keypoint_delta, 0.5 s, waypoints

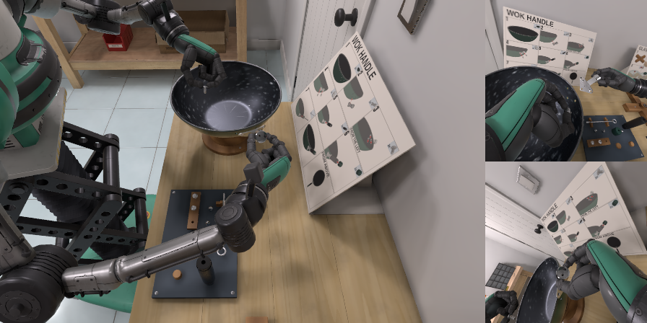R 34 445 418, -27 7 96, 95 20 25, 11, tips 16 29 124, 16 64 126, 7 45 63, -10 43 56, -22 42 51. L -92 422 552, 4 63 -78, -98 -12 -15, 0, tips 18 -36 106, 19 -57 108, 7 -45 65, -10 -42 58, -22 -42 52. Base. Camera 646, -1 78 62, 100 1 0

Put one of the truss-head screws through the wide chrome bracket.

R500500500510502502490498497t504537483i507464481m500500500r500500500l501499501 L527554525529449469534458478t501497499i500503498r500500500l501501501 B500500500
